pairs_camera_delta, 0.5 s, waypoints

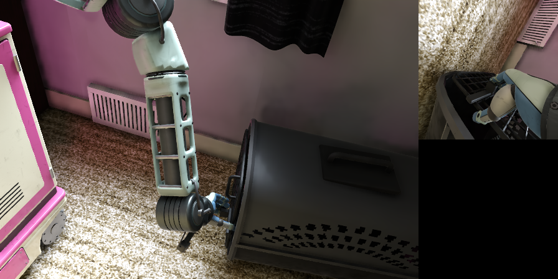R 48 207 901, 79 42 44, -34 -30 89, 72, tips 13 5 105, 15 93 102, 4 86 105, -10 76 102, -23 75 91. Camera 920, 10 -73 -68

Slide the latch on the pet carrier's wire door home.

position x=+1 y=+3 z=-2 rotation rx=-1.8 ry=-1.8 rz=-0.7 grip=-8 thumb thumb_x=+0 thumb_y=+3 thumb_z=+0 index index_x=+2 index_y=-8 index_z=+3 middle middle_x=+0 middle_y=-3 middle_z=+0 ring ring_x=+0 ring_y=+6 ring_z=+0 little little_x=+0 little_y=+7 little_z=-3
